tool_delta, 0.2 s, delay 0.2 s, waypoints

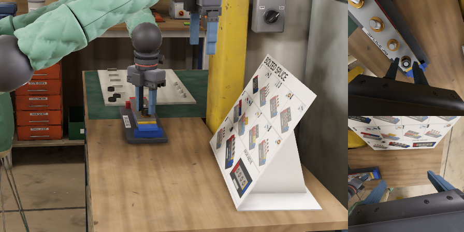R 73 250 1338, 0 100 0, 28 0 -96, 110. L -68 498 1625, 0 100 1, 77 0 -63, 36. Camera 581, 1 30 95, 100 -3 0

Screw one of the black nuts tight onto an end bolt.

R501500500500500500500 L500500499500500478500
